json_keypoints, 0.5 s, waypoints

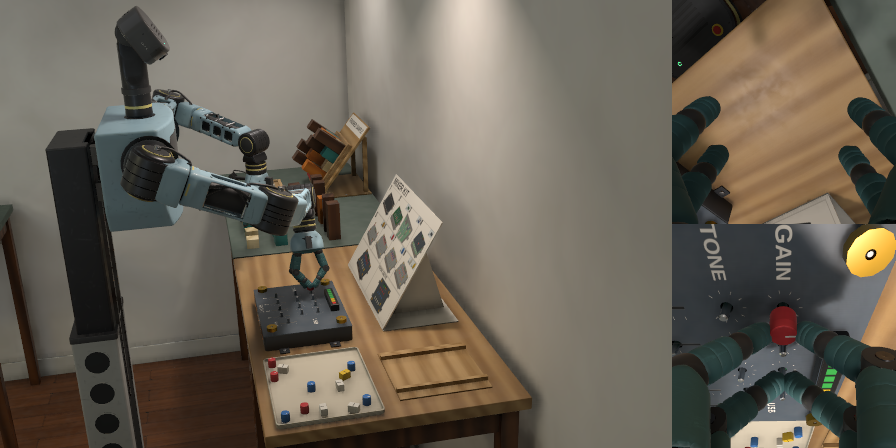R 423 8 77, 2 -31 -95, 100 2 1, 12, tips 18 -14 130, 19 14 131, -19 6 128, -19 -6 128. L 329 333 156, 0 0 -100, 60 80 0, 80, tips 19 48 131, 19 -48 131, -19 -47 131, -19 47 131. Base. Camera 181 -1826 902, 16 93 -34, 98 -18 -4
{"right": {"points": [420.2, 45.3, 190.8, 406.8, 7.6, 76.5, 438.4, 8.3, 77.0], "thumb": [18.3, -14.0, 130.5], "index": [18.6, 13.8, 130.9], "middle": [-18.6, 6.1, 127.7], "ring": [-18.6, -5.9, 128.0]}, "left": {"points": [328.8, 333.5, 275.8, 358.9, 373.3, 155.7, 299.2, 292.9, 155.9], "thumb": [18.7, 48.0, 131.1], "index": [18.6, -48.3, 131.1], "middle": [-18.6, -47.4, 131.0], "ring": [-18.6, 47.4, 131.1]}, "base": [0.0, 0.0, 0.000]}

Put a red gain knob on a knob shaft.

{"right": {"points": [420.3, 45.4, 182.8, 412.7, 7.9, 68.6, 432.7, 8.3, 68.9], "thumb": [18.3, -11.0, 129.5], "index": [18.6, 7.8, 128.9], "middle": [-18.6, 3.1, 126.7], "ring": [-18.6, -3.9, 127.0]}, "left": {"points": [328.9, 333.7, 275.7, 359.1, 373.6, 155.6, 299.3, 293.1, 155.7], "thumb": [18.7, 48.3, 131.1], "index": [18.6, -48.0, 130.7], "middle": [-18.6, -47.8, 131.0], "ring": [-18.6, 47.8, 131.1]}, "base": [0.1, -0.1, 0.000]}
